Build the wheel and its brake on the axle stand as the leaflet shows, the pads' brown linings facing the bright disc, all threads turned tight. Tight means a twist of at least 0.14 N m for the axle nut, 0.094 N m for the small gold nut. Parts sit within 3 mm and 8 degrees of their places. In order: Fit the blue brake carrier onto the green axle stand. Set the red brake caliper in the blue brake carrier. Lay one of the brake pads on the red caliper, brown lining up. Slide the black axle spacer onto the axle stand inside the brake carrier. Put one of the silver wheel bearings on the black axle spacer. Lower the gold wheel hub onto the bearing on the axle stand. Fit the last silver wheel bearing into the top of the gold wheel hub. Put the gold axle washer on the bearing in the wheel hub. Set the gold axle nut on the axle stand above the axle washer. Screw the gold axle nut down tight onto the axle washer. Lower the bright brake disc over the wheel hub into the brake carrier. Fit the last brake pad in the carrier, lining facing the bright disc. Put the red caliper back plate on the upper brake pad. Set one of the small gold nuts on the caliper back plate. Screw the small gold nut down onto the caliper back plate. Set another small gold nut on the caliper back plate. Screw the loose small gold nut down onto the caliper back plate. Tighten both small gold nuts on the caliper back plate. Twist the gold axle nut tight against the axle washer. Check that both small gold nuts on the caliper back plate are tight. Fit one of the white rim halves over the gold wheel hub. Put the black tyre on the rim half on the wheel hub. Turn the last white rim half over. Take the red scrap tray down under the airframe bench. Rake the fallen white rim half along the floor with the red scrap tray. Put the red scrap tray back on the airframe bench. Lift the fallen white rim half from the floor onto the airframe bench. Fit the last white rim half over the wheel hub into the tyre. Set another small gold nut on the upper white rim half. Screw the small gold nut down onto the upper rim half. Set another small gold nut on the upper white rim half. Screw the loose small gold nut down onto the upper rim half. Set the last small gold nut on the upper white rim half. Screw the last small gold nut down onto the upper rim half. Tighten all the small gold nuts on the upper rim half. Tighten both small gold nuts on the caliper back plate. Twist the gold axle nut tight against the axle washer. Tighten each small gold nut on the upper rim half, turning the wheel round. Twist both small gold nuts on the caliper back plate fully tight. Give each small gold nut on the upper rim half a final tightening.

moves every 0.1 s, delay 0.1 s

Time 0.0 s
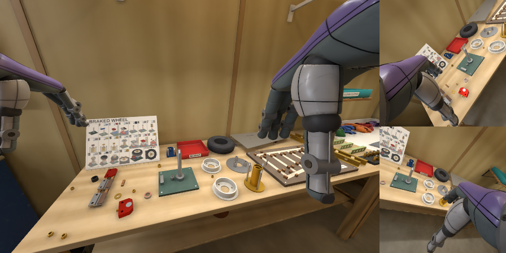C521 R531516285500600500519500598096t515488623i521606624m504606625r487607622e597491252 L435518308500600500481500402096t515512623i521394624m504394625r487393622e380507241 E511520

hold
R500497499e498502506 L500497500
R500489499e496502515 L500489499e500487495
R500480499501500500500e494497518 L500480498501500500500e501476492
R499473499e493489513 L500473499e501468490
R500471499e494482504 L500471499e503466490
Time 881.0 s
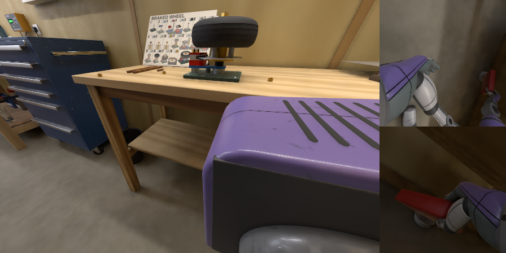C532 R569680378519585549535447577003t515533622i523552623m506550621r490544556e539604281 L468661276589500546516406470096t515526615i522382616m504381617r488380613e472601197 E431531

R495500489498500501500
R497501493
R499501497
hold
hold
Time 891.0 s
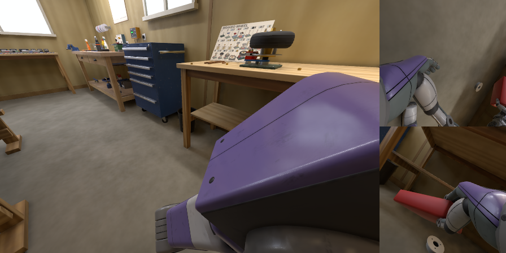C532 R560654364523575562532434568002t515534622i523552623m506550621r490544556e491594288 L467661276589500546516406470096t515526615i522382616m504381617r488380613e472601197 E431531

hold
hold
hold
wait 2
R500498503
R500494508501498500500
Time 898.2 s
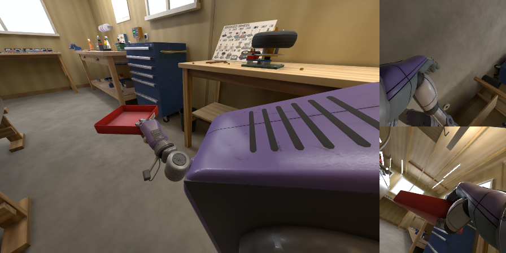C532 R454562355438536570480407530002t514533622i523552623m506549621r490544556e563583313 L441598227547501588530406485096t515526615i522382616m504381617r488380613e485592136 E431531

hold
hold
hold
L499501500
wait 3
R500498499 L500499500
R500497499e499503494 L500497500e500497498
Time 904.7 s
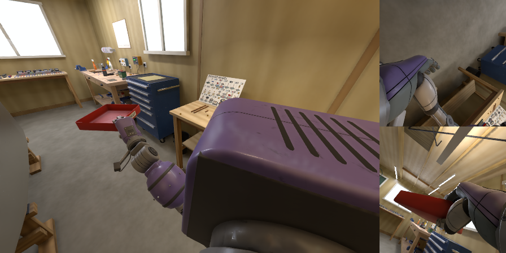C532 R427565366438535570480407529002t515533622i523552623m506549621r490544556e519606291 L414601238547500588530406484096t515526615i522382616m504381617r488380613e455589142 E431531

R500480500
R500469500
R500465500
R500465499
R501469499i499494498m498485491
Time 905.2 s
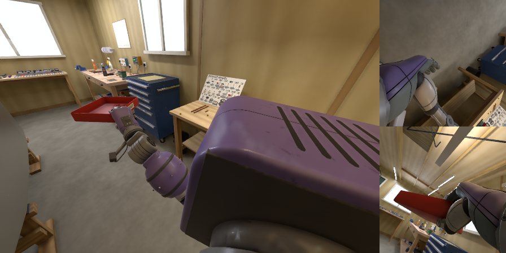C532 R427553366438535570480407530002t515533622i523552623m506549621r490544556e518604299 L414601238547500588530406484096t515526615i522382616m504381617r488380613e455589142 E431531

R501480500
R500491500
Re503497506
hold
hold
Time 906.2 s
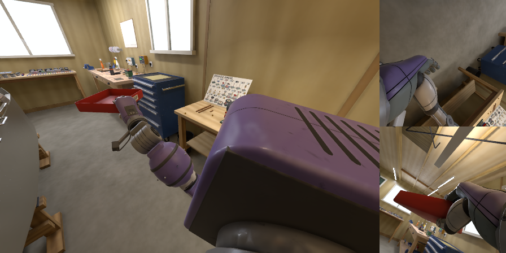C532 R436546371443535574482407531002t515533622i523552623m506549621r490544556e522600306 L415601244553500585529406482096t515526615i522382616m504381617r488380613e449589145 E435532

E626505
E645506
E653506
E648506
E630505
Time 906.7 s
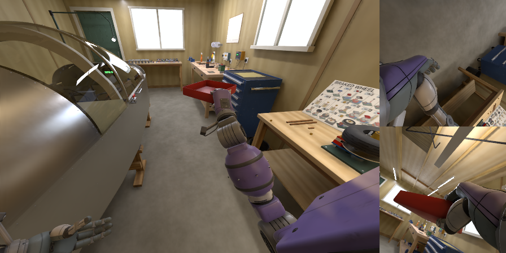C534 R540546380502535594506407535002t515533622i523552623m506549621r490544556e566599275 L444601295594500533512406468096t515526615i522382616m504381617r488380613e408588196 E474533

E603504
E567503
hold
hold
hold
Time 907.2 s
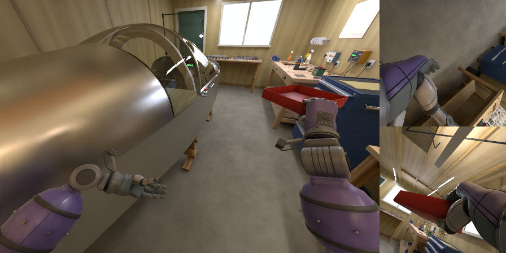C535 R601545349542535584520407529002t515533622i523552623m506549621r490544556e580599243 L478600314599500489497406466096t515526615i522382616m504381617r488380613e403588240 E500534

hold
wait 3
B500499496
B501497486
R501499499500500500500 B502495472
R501500500 B502493458
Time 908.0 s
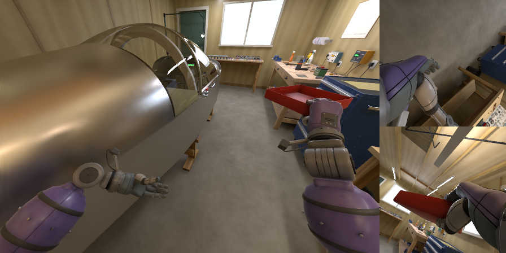C535 R602545348543535583520406529002t515533622i523552623m506549621r490544556e580599243 L479600314599500488496406466096t515526615i522382616m504381617r488380613e403588241 E500534

B502490446
B503488437
B503487431
B503486423
B503486420
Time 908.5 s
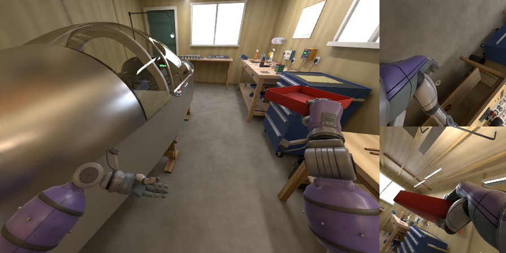C535 R602545348542536583521407530002t515533622i523552623m506549621r490544556e580599243 L479600314599500488496406466096t515526615i522382616m504381617r488380613e403588241 E500534

B503486422
B503486423
B503487429
B503489436
B503490445
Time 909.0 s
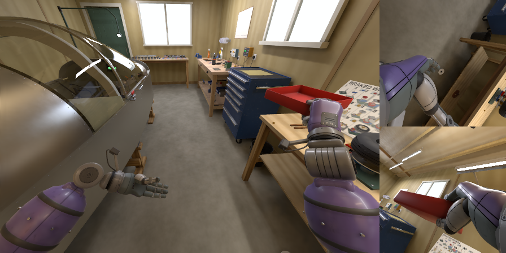C535 R602546348542536583521407530002t515533622i523552623m506549621r490544556e580599242 L478600314599500488496406466096t515526615i522382616m504381617r488380613e403588241 E500534

B502492456
B502494468
B501497482
B501500492
B502502493
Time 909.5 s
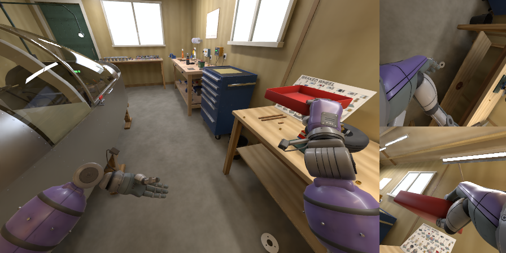C535 R602546348542536583521407530002t515533622i523552623m506549621r490544556e580599243 L478600314599501488496406466096t515526615i522382616m504381617r488380613e403588241 E500534

B505504484
B508506473
B511508464
B513510454
B516512446
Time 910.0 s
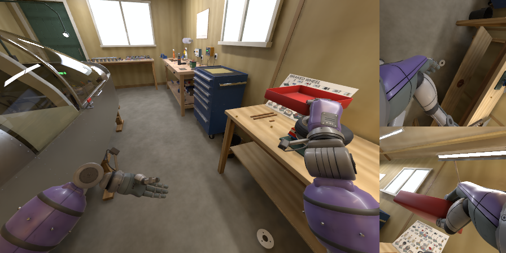C535 R602545348542536583521407530002t515533622i523552623m506549621r490544556e580599243 L478600314599501488496406466096t515526615i522382616m504381617r488380613e403588241 E500534

B518514438
B520515432
B522516427
B524516423
B524517420
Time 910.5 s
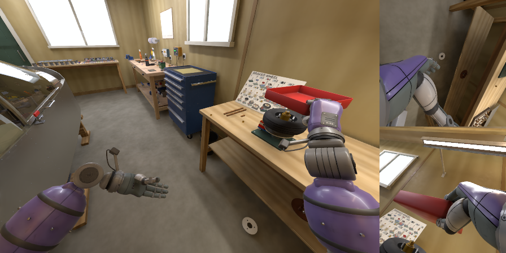C535 R602545348542536583520407530002t515533622i523552623m506549621r490544556e580599243 L479600314599500488496406466096t515526615i522382616m504381617r488380613e403588241 E500534

B525518416
B525518416
B526518416
B525518417
B525517418
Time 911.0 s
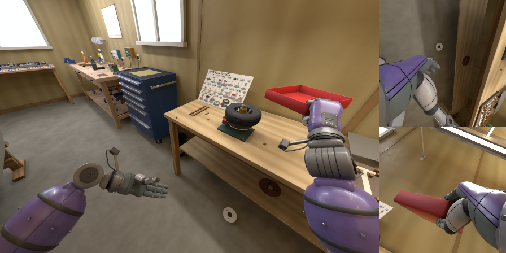C535 R602545348542536583520407530002t515533622i523552623m506549621r490544556e580599243 L479600314599500488496406466096t515526615i522382616m504381617r488380613e403588241 E500534

B523516423
B522516426
B520515432
B519513438
B516512447
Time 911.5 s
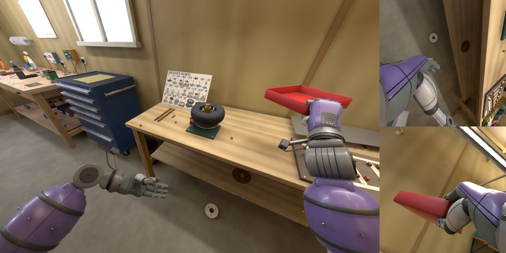C535 R602545348542536583520407530002t515533622i523552623m506549621r490544556e580599243 L479600314599500488496406466096t515526615i522382616m504381617r488380613e403588241 E500534

B513510455
B510508463
B508506473
B505504482
hold
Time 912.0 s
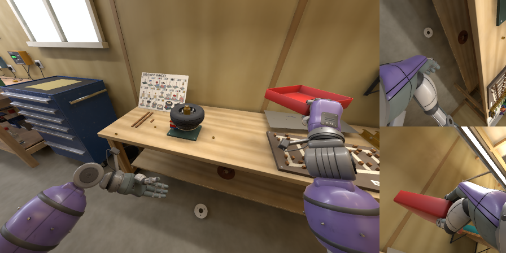C535 R602545348542536583520407530002t515533622i523552623m506549621r490544556e580599243 L479600314599500488496406466096t515526615i522382616m504381617r488380613e403588241 E500534

hold
hold
hold
hold
hold
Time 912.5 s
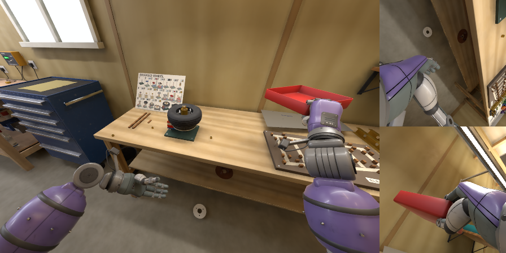C535 R602545348542536583521407530002t515533622i523552623m506549621r490544556e580599243 L478600314599500488496406466096t515526615i522382616m504381617r488380613e403588241 E500534

hold
R499500500
R497504501e500501499
R491510504e500501496
R485518506501499500500t505530486i498493497e499502494
R478525508501498500500e498502491
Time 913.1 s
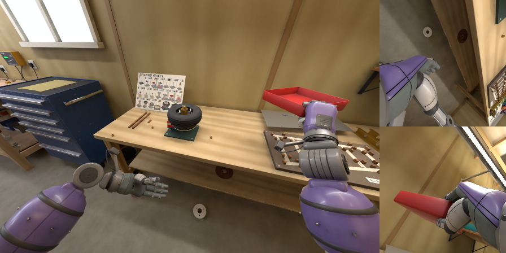C535 R600548349542536583521407530002t515533622i523552623m506549621r490544556e580599242 L478600314599500488496406466096t515526615i522382616m504381617r488380613e403588241 E500534

R472533507501498500500e500503489
R466538505501497500500e503501488
R460545502501496500500e508499486
R455547497501494500500e512496487
R452549490501492500500e515495487
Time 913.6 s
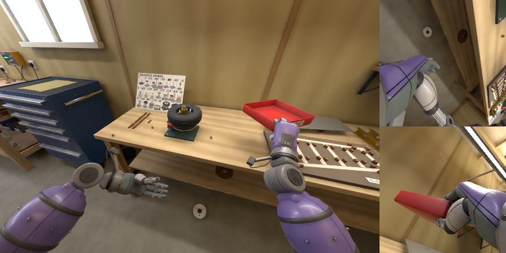C535 R582568352538535586519407530002t515533622i523551622m506549621r490544556e581600236 L478600314599500488496406466096t515526615i522382616m504381617r488380613e403588241 E500534

R452547484501490500500e515495488
R456540480501489500500e512495489
R462533480501490500500e509496490
R470525482501491500500e507497492
R480516487500494500500e505498495
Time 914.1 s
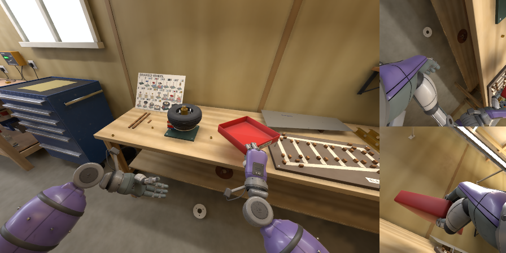C535 R559589343523534591514406532002t515533622i523551622m506549621r490544556e587598230 L478600314599500488496406466096t515526615i522382616m504381617r488380613e403588241 E500534

R492506494500497500500
hold
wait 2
R500499500
hold
hold
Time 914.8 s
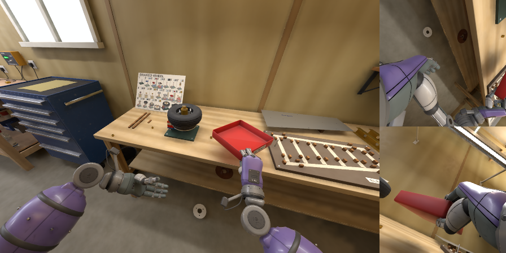C535 R555592341519535592513406533002t515533622i523551622m506549621r490544556e589597228 L478600314599500488496406466096t515526615i522382616m504381617r488380613e403588241 E500534

R499511500
R499525500501500501500
R499533500t503530486i499495498
R500533500
R500532500
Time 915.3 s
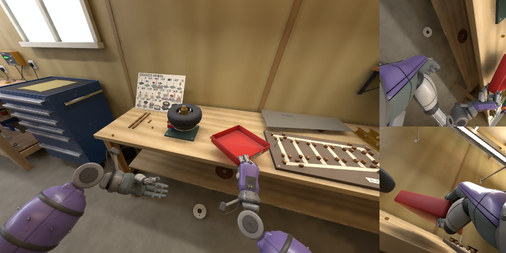C535 R555603341518535592514406532002t515533622i522551622m506549621r490544556e587598228 L478600314599500488496406466096t515526615i522382616m504381617r488380613e403588241 E500534

R499529500
R499518500
hold
hold
hold
R501502500
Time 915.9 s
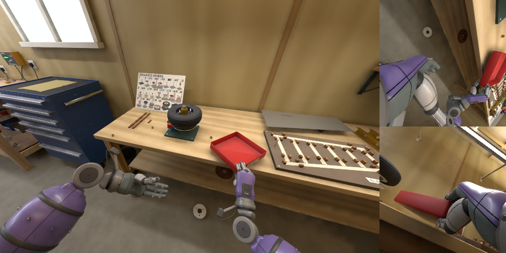C535 R555612341518535592514406532002t515533622i522551622m506549621r490544556e584600229 L478600314599500488496406466096t515526615i522382616m504381617r488380613e403588241 E500534

R501505500
R500507500
R499506500500500500500
R500506500
R500505500
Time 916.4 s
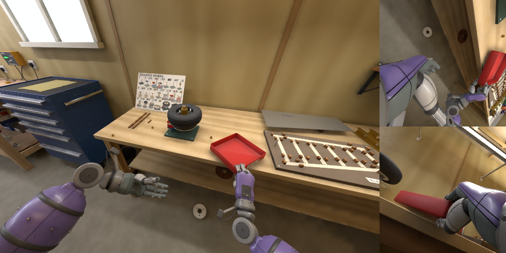C535 R555615341518535592514407533002t515533622i522551622m506549621r490544556e583600229 L478600314599500488496406466096t515526615i522382616m504381617r488380613e403588241 E500534

hold
R500501500500500500500
hold
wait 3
R499501499
hold
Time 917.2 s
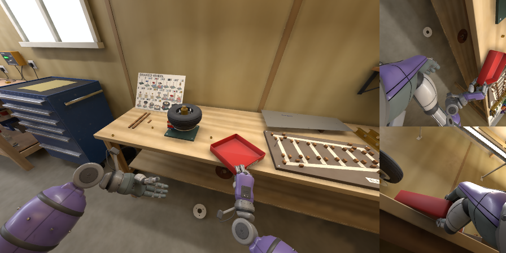C535 R555616341518535592514407533002t515533622i522551622m506549621r490544556e583600230 L478600314599500488496406466096t515526615i522382616m504381617r488380613e403588241 E500534

hold
R500500500
hold
Ri500496499m498484490
R500500500499500500500t501516495i500498500m499492496
Rt501500500i499500500m500499500
Rt500499500i499500499m500501500
Rt500499499i500501499m500502500
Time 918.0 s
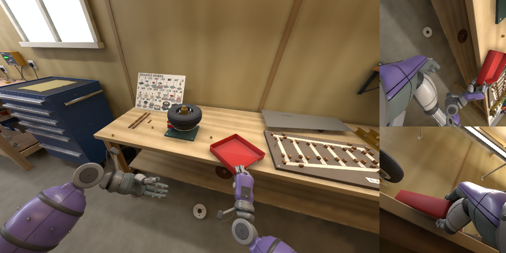C535 R555617341518536592514407534004t515531623i522552623m506549622r490544556e583600230 L478600314599500488496406466096t515526615i522382616m504381617r488380613e403588241 E500534

Rt500499499i501502500m500503500
Rt500498500i500503501m500503501
Rt500492501i501511502m500514502r500498504
Rt500487502i501519503m500521503r500497506
Rt500483501i501522502m500522502r500497507
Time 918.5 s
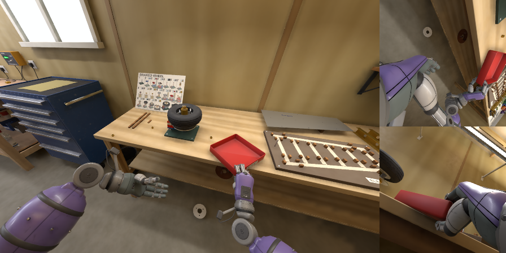C535 R555617341518536592514407534019t515526623i523560624m506560623r490542558e583600230 L478600314599500488496406466096t515526615i522382616m504381617r488380613e403588241 E500534

Rt500482501i500522501m500521501r500499505
Rt500482500i500520500m500520500r500500504
Rt500485500i500517500m500517500
Rt500492500
hold
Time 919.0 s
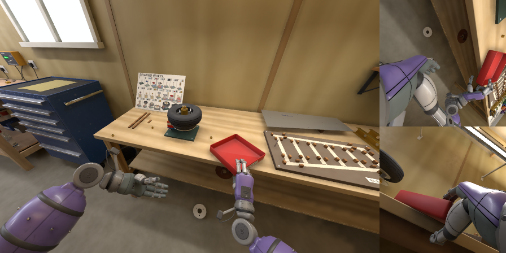C535 R555617341518536592514407534079t515499624i524593626m507593625r490541566e583600229 L478600314599500488496406466096t515526615i522382616m504381617r488380613e403588241 E500534

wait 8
R500499500
hold
R500499500
R500499500
R500498500
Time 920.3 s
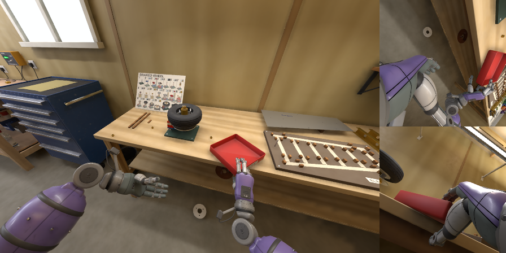C535 R555616341518536592514407534082t515498624i524595625m507595625r490541566e583600229 L478600314599500488496406466096t515526615i522382616m504381617r488380613e403588241 E500534

hold
R500499500
R500499500
hold
R500499500
R500498500
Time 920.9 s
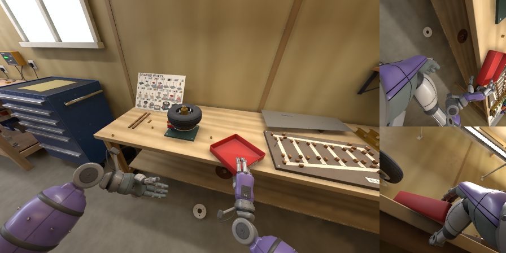C535 R555616341518536592514407534082t515498624i524595625m507595625r490541566e583600229 L478600314599500488496406466096t515526615i522382616m504381617r488380613e403588241 E500534

hold
R500499500
R500499500
hold
R500499500
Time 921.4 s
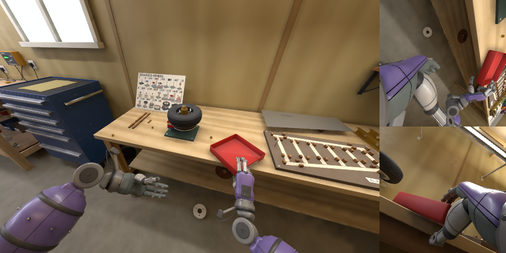C535 R555615341518536592514407534082t515498624i524595625m507595625r490541566e583600229 L478600314599500488496406466096t515526615i522382616m504381617r488380613e403588241 E500534

R500499500
R500499500
R500499500
hold
hold
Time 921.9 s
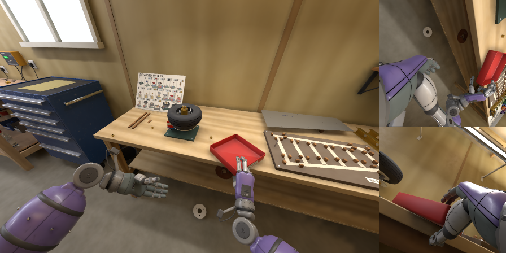C535 R555614341518536592514407534082t515498624i524595625m507595625r490541566e583600229 L478600314599500488496406466096t515526615i522382616m504381617r488380613e403588241 E500534

hold
R496500487 L495494500505505503500
R493500475 L490489501510510506500
R491499467 L487485501513512507500
R491499467 L487486501514513507500
R490499467 L487486501514513508500
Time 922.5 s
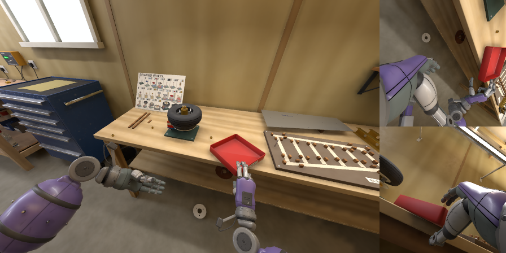C535 R552614333518536591514407534082t515498624i524595625m507595625r490541566e584600223 L475597314597509478498410456096t515526615i522382616m504381617r488380613e401585244 E500534

R491496468 L487486501513512508500
R493484474e508494484 L488485501513512507500
R495471483 L488485500513513507500
R500461495498500501500 L488486500513513508500
R504457503495500502500 L488485500514513508500
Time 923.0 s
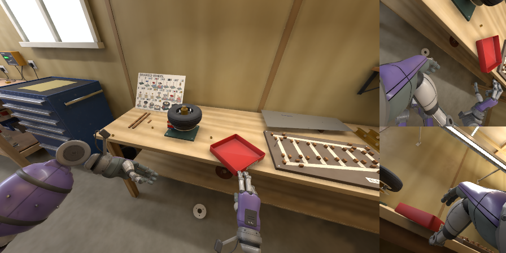C535 R548608319518536591514407534082t515498624i524595625m507595625r490541566e587597213 L468590314588529461497423436096t515526615i522382616m504381617r488380613e397579249 E500534

R510461510489500503500 L488485500514513507500
R513469514484500504500e512494510 L488485500514513507500
R514477516482500505500e514493519 L488485500513512508500
R514483515482500505500e515492525 L488486500513512508500
R515485514481499505500e517489528 L489486499513512507500
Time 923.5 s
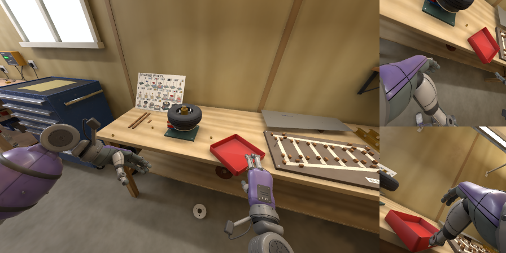C535 R553591323516556582520417553082t515498624i524595625m507595625r490541566e593594216 L461583313572551453490441420096t515526615i522382616m504381617r488380613e394572253 E500534

R515486513481498505500e520485531 L489486499513513507500
R516487511481498504500e522479532 L488485499513513507500
R517489510480497503500 L488485499513513507500
R518490508480496502500 L489486499513512507500
R519490506481495502500 L489487498513512508500
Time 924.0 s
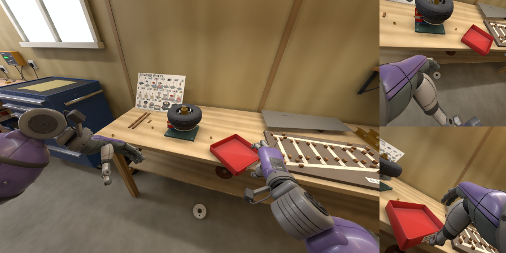C535 R561585329508580559523441577082t515498624i524595625m507595625r490541566e604585231 L454576313553571453477459412096t515526615i522382616m504381617r488380613e391567254 E500534

R519491504481494502500 L489486498513512508500
R519493502481493501500 L488485498513513507500
R520494500482492501500 L488486498513513507500
R520494498483491502500 L489487498513513507500
R520494493484489503500 L489487498513512508500
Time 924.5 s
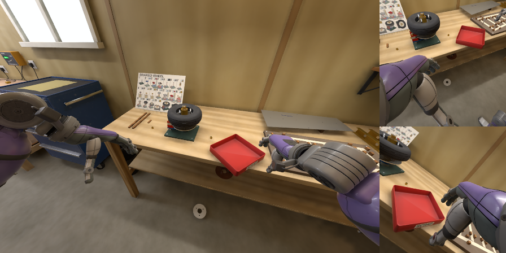C535 R571581329502596529514471595082t515498624i524595625m507595625r490541566e615569239 L447570312533587463461477411096t515526615i522382616m504381617r488380613e388561254 E500534

R519495488486487505500 L488486498514512508500
R517496483490486508500 L488486497513512507500
R514496479493485511500 L488486497513513507500
R510496475496485513500e503500469 L489487497513513508500
R507497473499486514500 L489487497513513508500
